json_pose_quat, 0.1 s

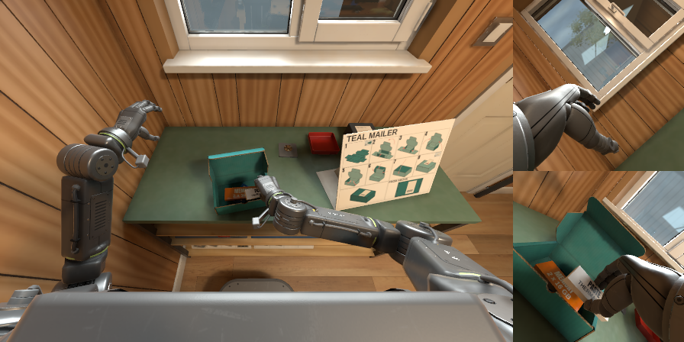R 428 -11 125, 34 13 -93, 87 33 37, 27, tips 13 16 104, 16 56 105, 3 56 105, -10 52 102, -23 52 92. L 536 288 323, 69 -12 -71, -70 12 -71, 68, tips 13 1 104, 18 -79 105, 4 -79 106, -10 -79 102, -23 -80 90. Base. Head 0 54. Camera 126 1 656, 59 0 -81, 0 -100 0
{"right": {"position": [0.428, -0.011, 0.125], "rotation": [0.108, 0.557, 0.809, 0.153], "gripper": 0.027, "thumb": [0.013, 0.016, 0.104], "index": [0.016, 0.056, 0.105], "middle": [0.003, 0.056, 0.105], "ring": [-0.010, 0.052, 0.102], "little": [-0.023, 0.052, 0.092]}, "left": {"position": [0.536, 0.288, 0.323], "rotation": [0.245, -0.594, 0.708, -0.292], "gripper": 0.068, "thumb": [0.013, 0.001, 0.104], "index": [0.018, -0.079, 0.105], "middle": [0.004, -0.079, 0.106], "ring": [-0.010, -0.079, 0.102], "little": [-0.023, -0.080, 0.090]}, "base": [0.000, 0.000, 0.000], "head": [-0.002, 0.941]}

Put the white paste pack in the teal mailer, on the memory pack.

{"right": {"position": [0.429, 0.018, 0.123], "rotation": [0.107, 0.549, 0.813, 0.158], "gripper": 0.013, "thumb": [0.015, 0.048, 0.093], "index": [0.017, 0.036, 0.097], "middle": [0.003, 0.047, 0.102], "ring": [-0.010, 0.050, 0.101]}, "left": {"rotation": [0.246, -0.593, 0.709, -0.292], "thumb": [0.013, 0.002, 0.105], "index": [0.018, -0.080, 0.105]}, "head": [0.000, 0.941]}
